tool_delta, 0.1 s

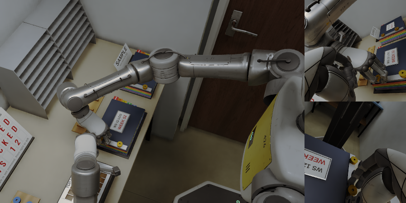R -122 1062 559, 0 100 0, 81 0 -59, 23, tips 15 31 134, 26 70 136, 6 71 135, -11 43 71. L -136 968 458, -5 96 26, 20 27 -94, 0, tips 25 -69 93, 24 -58 110, 6 -43 69, -11 -41 63. Base. Camera 1128, 6 82 57, 100 -8 0

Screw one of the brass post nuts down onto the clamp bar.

R500500500500500500490t501505500i500494500m500495500r500500500 L500500500t498505511i499508466m500500500r500500500 B500500500
